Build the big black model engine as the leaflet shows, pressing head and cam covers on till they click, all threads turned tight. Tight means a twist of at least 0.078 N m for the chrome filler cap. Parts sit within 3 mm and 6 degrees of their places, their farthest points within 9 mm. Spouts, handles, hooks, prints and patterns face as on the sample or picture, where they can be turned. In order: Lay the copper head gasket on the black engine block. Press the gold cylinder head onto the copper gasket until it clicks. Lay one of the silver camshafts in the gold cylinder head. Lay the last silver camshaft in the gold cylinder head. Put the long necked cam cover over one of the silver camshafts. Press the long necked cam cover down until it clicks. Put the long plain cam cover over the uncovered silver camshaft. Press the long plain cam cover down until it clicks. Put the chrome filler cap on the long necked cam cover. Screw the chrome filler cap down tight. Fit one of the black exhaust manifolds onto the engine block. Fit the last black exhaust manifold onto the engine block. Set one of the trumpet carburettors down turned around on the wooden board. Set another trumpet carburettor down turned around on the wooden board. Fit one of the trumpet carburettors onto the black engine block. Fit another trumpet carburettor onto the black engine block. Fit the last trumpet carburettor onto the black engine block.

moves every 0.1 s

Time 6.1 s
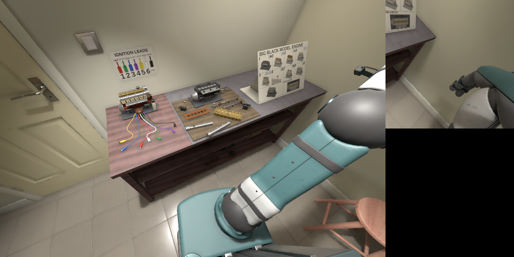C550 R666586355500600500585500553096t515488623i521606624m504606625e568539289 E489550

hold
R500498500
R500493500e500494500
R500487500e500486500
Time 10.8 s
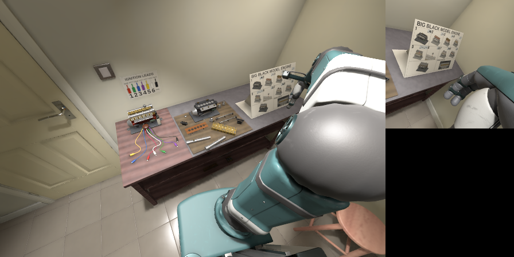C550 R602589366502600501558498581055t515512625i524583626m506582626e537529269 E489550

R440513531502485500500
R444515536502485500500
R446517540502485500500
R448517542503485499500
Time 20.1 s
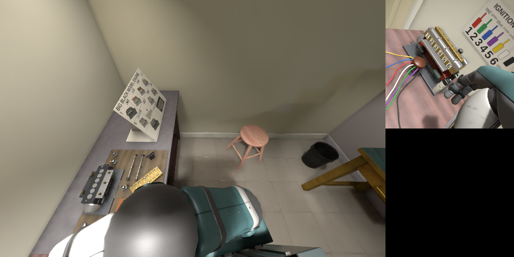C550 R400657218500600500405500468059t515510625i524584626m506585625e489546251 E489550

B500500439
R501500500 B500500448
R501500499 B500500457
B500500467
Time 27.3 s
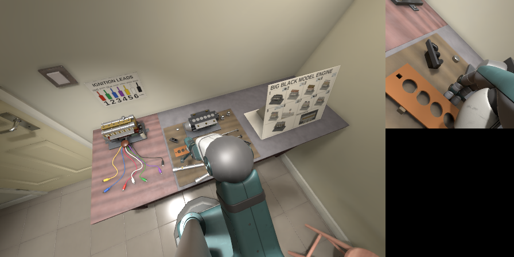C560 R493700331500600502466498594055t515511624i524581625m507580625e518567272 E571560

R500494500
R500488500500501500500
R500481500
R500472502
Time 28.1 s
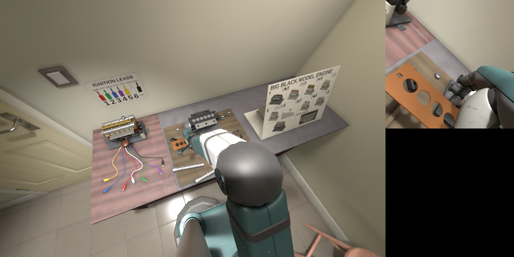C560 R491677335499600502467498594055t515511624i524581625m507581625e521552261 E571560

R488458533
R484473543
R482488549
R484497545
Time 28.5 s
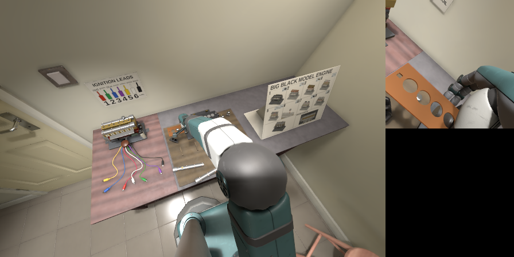C560 R485665352499600501467499594055t515511624i524581625m507581625e521554263 E571560

R488500535
R493500521501499500500
R497500509
hold
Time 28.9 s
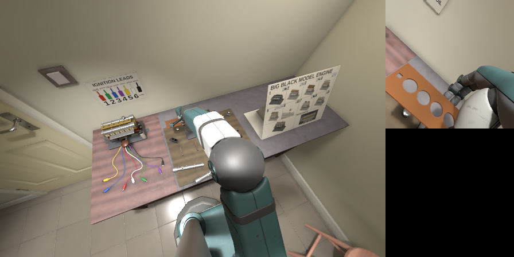C560 R482665362500600501466499594055t515511624i524581625m507581625e519561268 E571560

hold
hold
B504500500
B516500500
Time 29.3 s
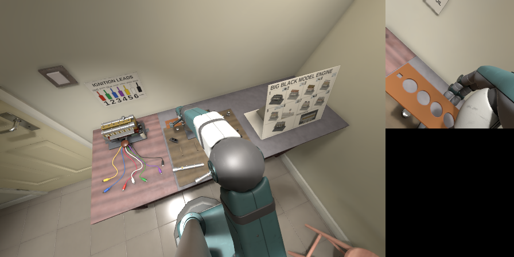C560 R482665362500600502466498594055t515511624i524581625m507581625e520561268 E571560

B532500500
B546500501
B554500501
B556500501
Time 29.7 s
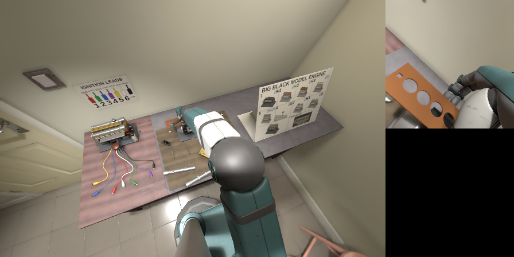C560 R482665362500600502466498594055t515511624i524581625m507581625e519561268 E571560

B551500501
B541500501
B526500500
B510500500
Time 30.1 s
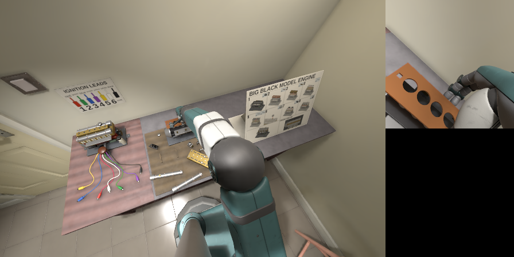C560 R481665362499600502466498594055t515511624i524581625m507581625e518561267 E570560

hold
hold
R501500500500500500500
hold
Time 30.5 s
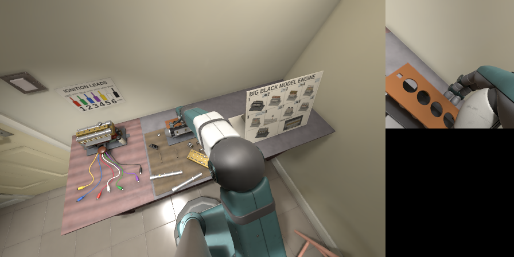C560 R482665362500600502466498594055t515511624i524581625m507581625e519561268 E571560

hold
hold
R504507501
R508514503501500499500
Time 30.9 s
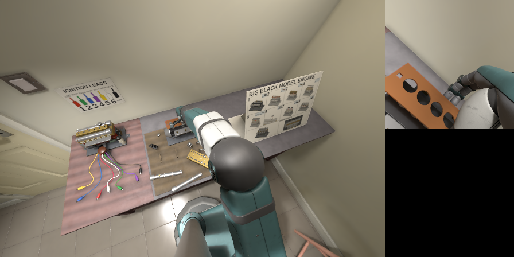C560 R482666362500600502466498594055t515511624i524581625m507581625e519561268 E571560

R507515502
R504511501
R502508500
R501507500
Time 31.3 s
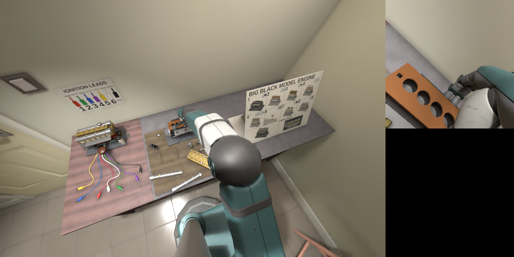C560 R484671363500600503466498594055t515511624i524581625m507581625e519564270 E571560

R500505500
hold
hold
hold
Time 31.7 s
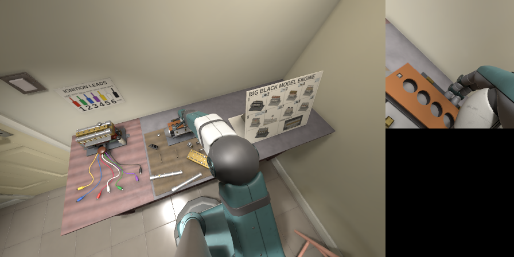C560 R484672363500600503466498594055t515511624i524581625m507581625e519565271 E571560

hold
R501499500t500501500
Rm500499500
R500497500t500499500i500501500m500501500
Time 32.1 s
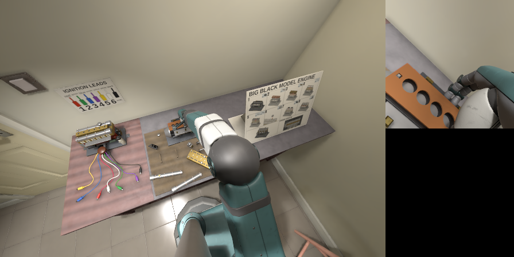C560 R484672363501600503466498594055t515511624i524581625m507581625e519564271 E571560

R500496500t500497500i500504500m500504500
R500495500t500496500
R500495499t500497500i500504500m500504500
R500491499t500499500i500502500
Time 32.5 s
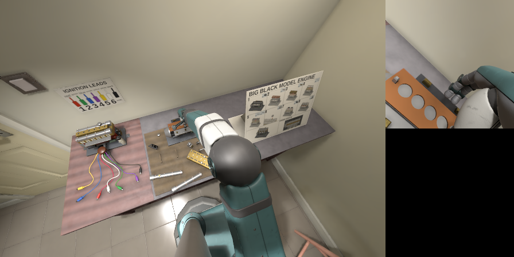C560 R484670363500600503466497594062t515508624i524585625m507584625e519563270 E571560

R500486499
R500481499
R500480499
R500487499
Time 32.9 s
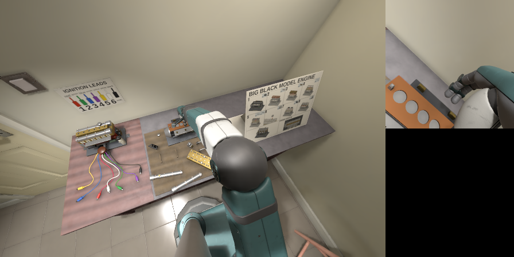C560 R484663362500600503466497594063t515508624i524586625m507586625e520560267 E571560

R500495500
hold
hold
R509500499498495495500t500495500i500506500m500506500
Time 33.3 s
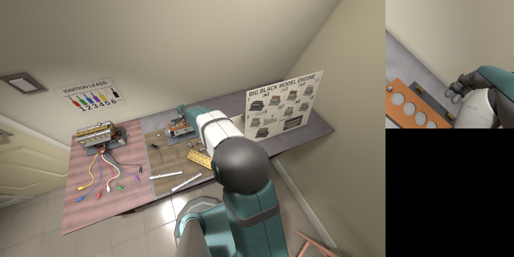C560 R484662362500600503466498594063t515508624i524586625m507586625e520559267 E571560

R518500499496490489500t500492500i500508500m500508500
R527500499493484484500
R532501498491480482500
R536500497489477481500
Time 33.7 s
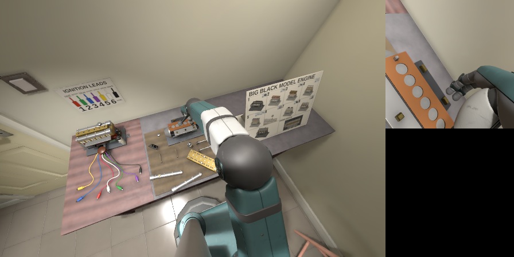C560 R495662362521598496449514585078t515500624i524593625m507593625e523560269 E571560

R539500495488475481500
R540500494487473483500
R540501492486472485500
R540501491485471487500
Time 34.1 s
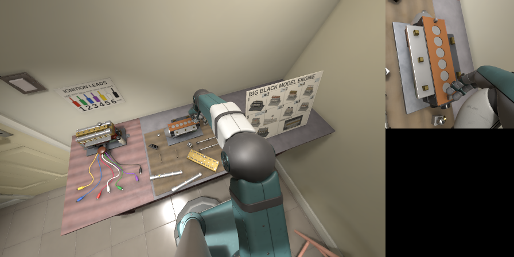C560 R512662359547588493428542555079t515500624i524593625m507593625e527564272 E571560

R540501490485471490500
R540500488484471492500
R539501487483470494500
R539501486483470497500
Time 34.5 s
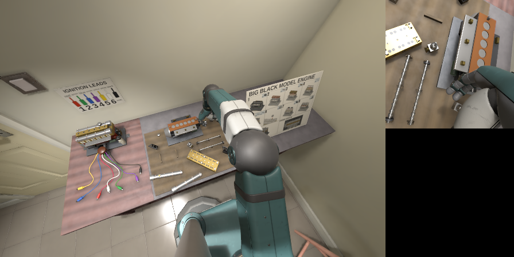C560 R529662355559580497420559511079t515500624i524593625m507593625e532568276 E571560

R539501485482470500500
R538502483482470502500
R537503482482471505500
R536505482482472507500
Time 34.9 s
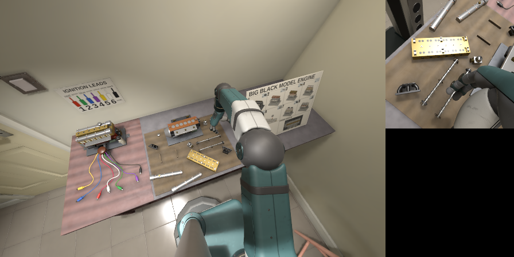C560 R545663348558582502425554462079t515500624i524593625m507593625e539572279 E571560

R536506481482473510500
R536508480483473513500
R534509480483475515500
R531511480484477517500
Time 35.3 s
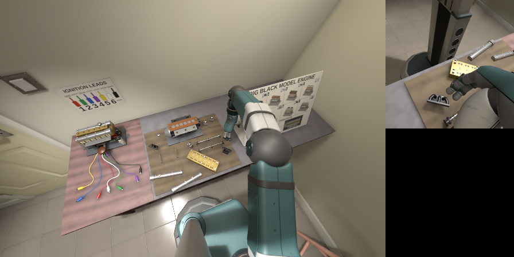C560 R560666340541591500440527425079t515500624i524593625m507593625e547578282 E571560

R528513482486480517500
R522512485490485515500
R515510489493489512500
R507505494496494507500
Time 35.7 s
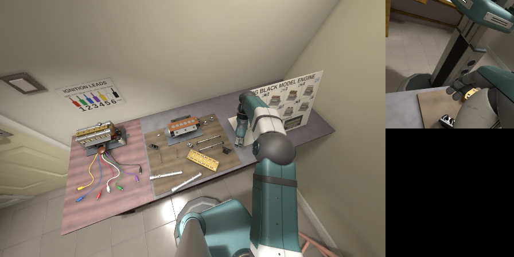C560 R569671333521598493457502410079t515500624i524593625m507593625e554585283 E571560

hold
R499500500
hold
B499500500
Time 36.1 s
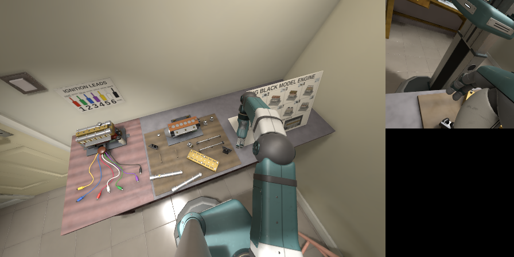C560 R570672333519598491458500409079t515500624i524593625m507593625e555586284 E571560

B493500500
B482500500
B468500500
B455500500
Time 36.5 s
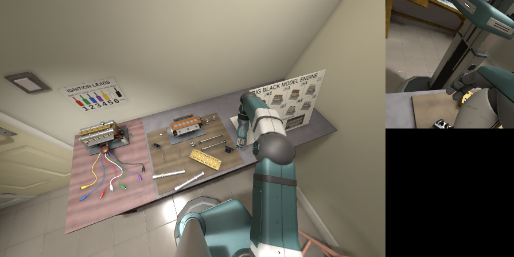C560 R569672333519598491458500409079t515500624i524593625m507593625e554587283 E570560

B446500500
B439500500
B435500500
B435500500
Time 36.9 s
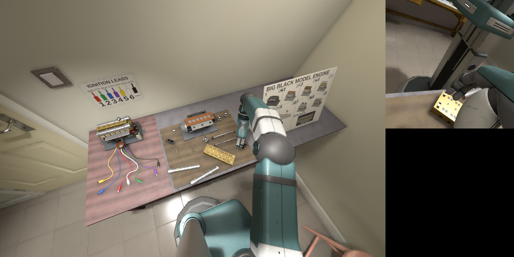C560 R569672333519598491458500409079t515500624i524593625m507593625e555586284 E570560

B438500500
B443500500
B451500500
B462500500
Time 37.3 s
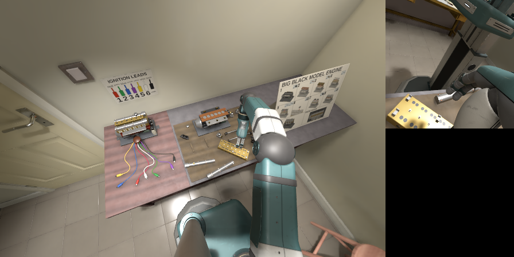C560 R570672333519598492458500409079t515500624i524593625m507593625e556586284 E571560

B476500500
B489500500
hold
hold
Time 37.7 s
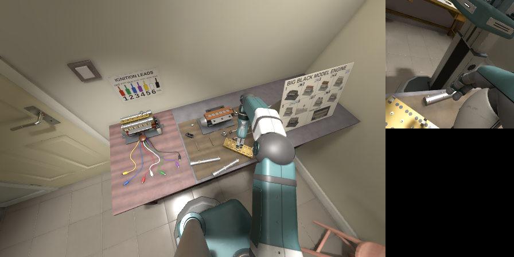C560 R569672333519598492458500409079t515500624i524593625m507593625e555586284 E571560

hold
hold
R501514499
R503529499
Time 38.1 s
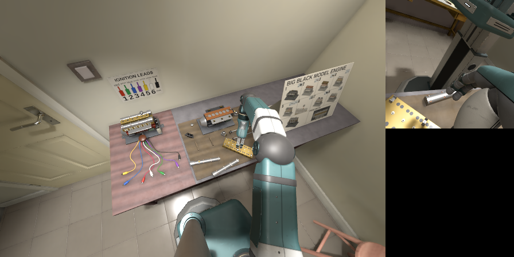C560 R570674333519598492458500409079t515500624i524593625m507593625e555588284 E571560

R504543500
R504548500500501500500
R504544498
R504533498
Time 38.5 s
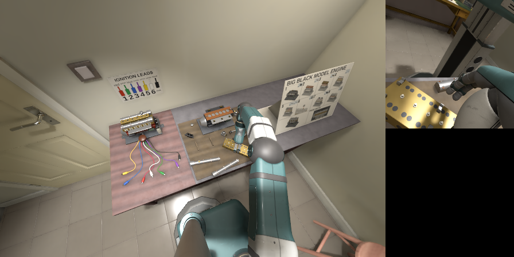C560 R571692332519598491457500410079t515500624i524593625m507593625e557601286 E571560

R504521498
R503514498
R501507499500500500500
hold
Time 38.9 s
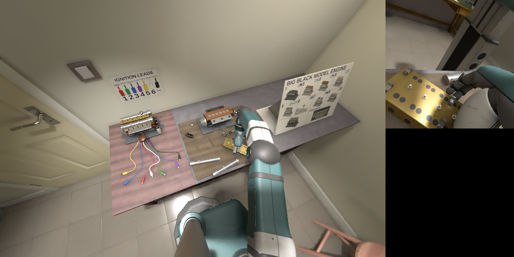C560 R572699332518598491457500410079t515500624i524593625m507593625e558606287 E571560

R500500500
Rt500505500i500494500m500495500
hold
Rt500505500
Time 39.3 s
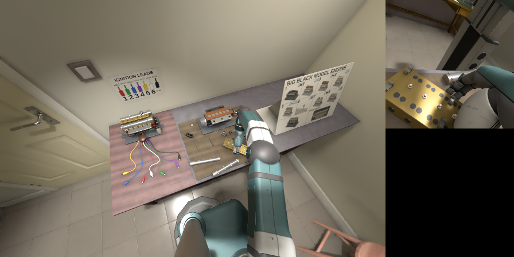C560 R572699332518598491457500410072t515503624i524589625m507590625e558606287 E571560

Rt500505500i500495500m500495500
Rt500505500i500495500m500495500
Rt500505500i500495500m500495500
Rt500504500i500495500m500495500
Rt500501500i500499500m500499500
Rt500507500i500497500m499497499
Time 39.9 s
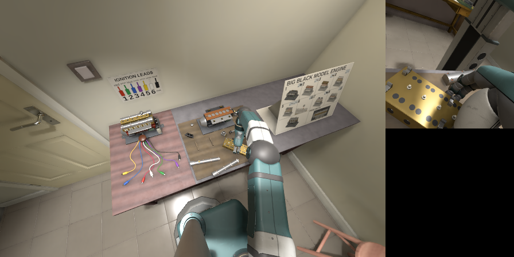C560 R572699332518598491457500410060t515508624i524584625m506584625e558606287 E571560

Rt500515500i499494500m499495499
Rt501519499i499492500m500492499
Ri499491500m500492499
Rt501518498i499490499m500491498
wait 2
R500496500
R500490500
R500482500501501499500
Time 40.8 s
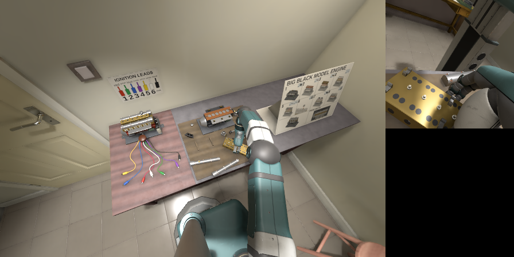C560 R572698332518598491457500410059t515509625i523583625m506583625e557605287 E571560

R498473501501502498500
R493462504502505495500
R487452508504508491500
R483446512506511488500
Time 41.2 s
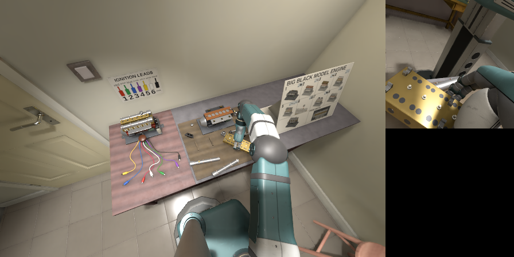C560 R570683334525596493451507413059t515509625i523583625m506583625e555592285 E571560

R480444513508513487500
R478444515509515486500
R475446516510518486500
R472451517512521486500
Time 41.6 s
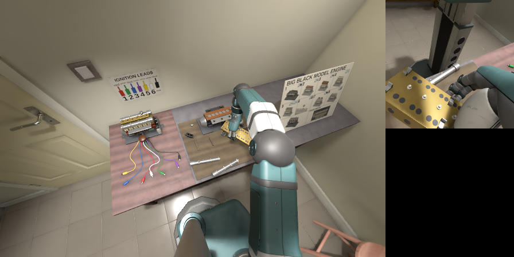C560 R561660340543590498437528428059t515509624i523583625m506583625e548576281 E571560

R469456518513524486500
R467462519514526488500
R466469519515527489500
R465477518516528492500
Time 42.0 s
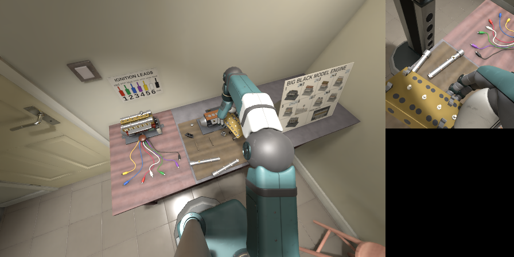C560 R547643348558581496424552462059t515509624i523583625m506583625e540569277 E571560

R465482517516529494500
R465488516516530496500
R464492516516530499500
R463497515516531501500
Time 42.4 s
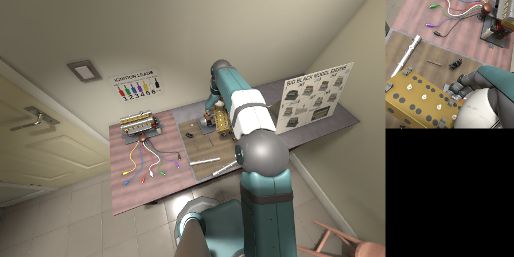C560 R532638355560579489421561509059t515509624i523583625m506583625e534565274 E571560

R463499514515531503500
R462501512515530505500
R462503510514530507500
R462505509514530510500
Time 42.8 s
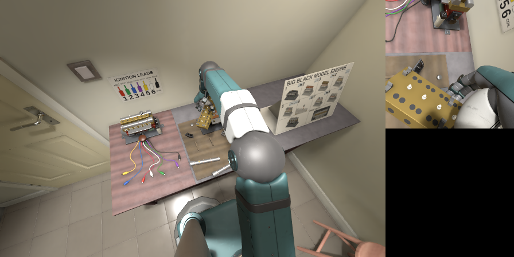C560 R516638360548586482431549554059t515509624i523583625m506583625e529561271 E571560

R461507508514529512500
R461508506513528514500
R460510505512528516500
R460513503511527518500
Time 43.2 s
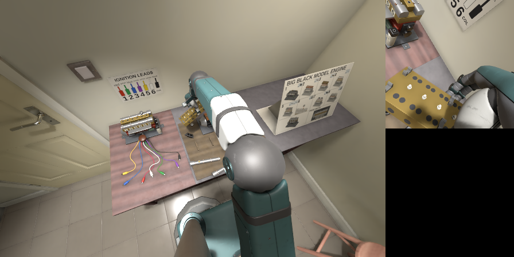C560 R499641363522596484454525585059t515509624i523583625m506583625e525557267 E571560

R461516502510526519500t500518498m500492499
R464517500509523519500
R468518499507520518500
R473516498506516516500
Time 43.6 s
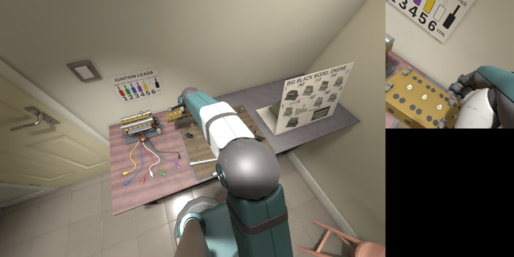C560 R483648364492599493481505598059t515509624i523583625m506583625e521556265 E571560

R479514499504512513500
R488508499502506507500
R496503499501502503500
hold
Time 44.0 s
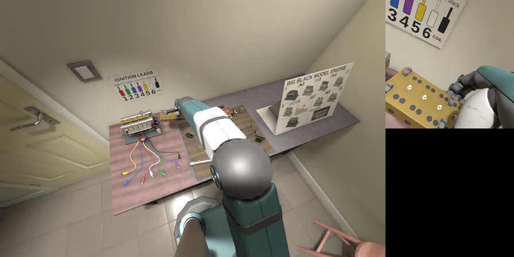C560 R477652364480598498492500600059t514509624i523583625m506583625e520557265 E571560

hold
hold
hold
B502500500
B508500500
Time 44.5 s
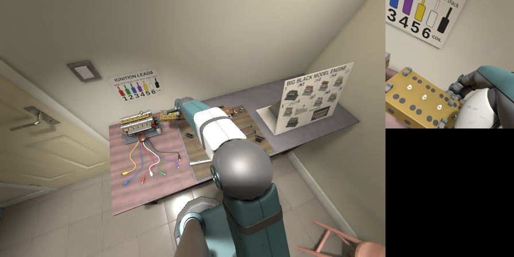C560 R477652364480598499492500600059t514509624i523583625m506583625e520557265 E571560

B518500500
B528500500
B537500500
R501499500 B545500500
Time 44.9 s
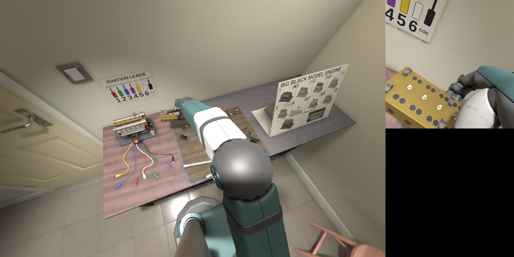C560 R477652364480598499492500600059t514509624i523583625m506583625e518557264 E571560

B552500500
B559500500
B564500500
B568500500
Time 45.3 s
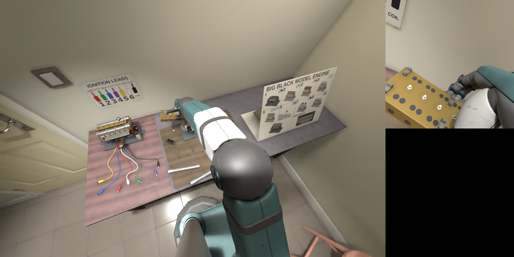C560 R477652364480598499492500600059t514509624i523583625m506583625e516557263 E571560

B571500500
B572500500
B573500500
B571500500
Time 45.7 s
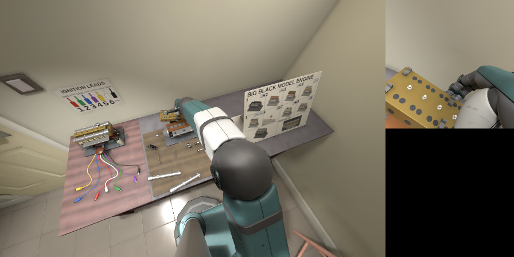C560 R477652364479598499492500600059t514509624i523583625m506583625e516557263 E571560

B569500500
B565500500
B560500500
B553500500
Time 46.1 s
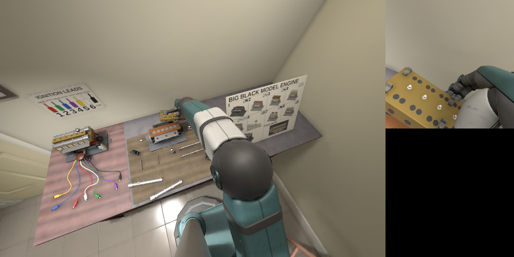C560 R476652364479598499492500600059t514509624i523583625m506583625e516557263 E570560

B546500500
Rt502518498 B539500501
B530500500
B520500500
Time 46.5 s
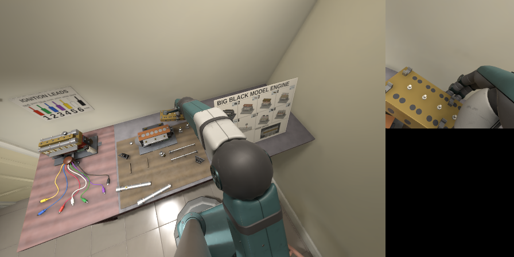C560 R476652364479598499492500600059t515509624i523583625m506583625e518557264 E570560

B510500500
B503500506
B500500520
B499500539
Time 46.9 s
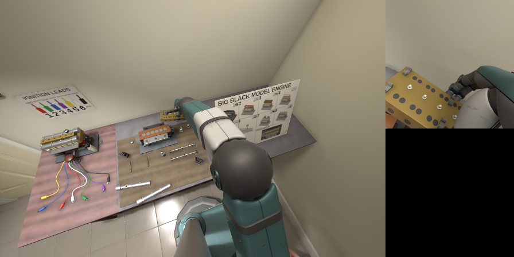C560 R476652364479598499492500600059t515509624i523583625m506583625e520557265 E570560

R499500499 B500500554
R498499499 B500500562
B500500562
B500500555
